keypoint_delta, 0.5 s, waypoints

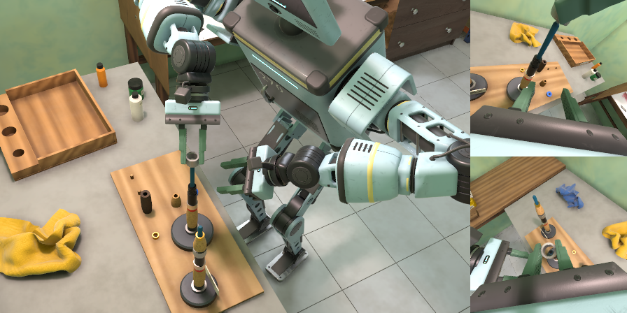R -39 749 639, 3 76 -65, -100 0 -4, 26. L 34 848 669, -79 55 26, 11 -28 95, 52. Base. Camera 1061, 5 75 65, 100 -7 0

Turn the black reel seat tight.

R499518501475501498527501500 L487542471498466521475459524 B500500500
